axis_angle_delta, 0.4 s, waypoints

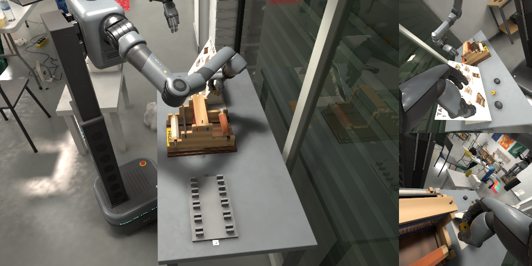R 466 -293 224, 1 0 -100, -19 98 0, 18, tips 17 29 123, 25 64 124, 6 62 124, -13 42 56. L 513 238 336, 7 -8 -99, 16 98 -7, 52, tips 17 -12 124, 27 -81 125, 6 -81 125, -13 -40 66. Base. Camera -240 -1259 1105, 38 60 -70, 85 -53 0

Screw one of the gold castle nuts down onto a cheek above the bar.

right position: -5.6 3.7 2.3; rotation: 0.01 0.01 1.00 17.0; gripper: 0.3; thumb: 0.3 2.3 -0.8; index: -0.1 -1.3 -0.4; middle: 0.0 -1.1 -0.4; ring: 0.0 0.0 0.0
left position: 0.0 0.0 0.0; gripper: 5.2; thumb: 0.0 0.0 0.0; index: 0.0 0.0 0.0; middle: 0.0 0.0 0.0; ring: 0.0 0.0 -0.1
base: 0.0 0.0 0.0
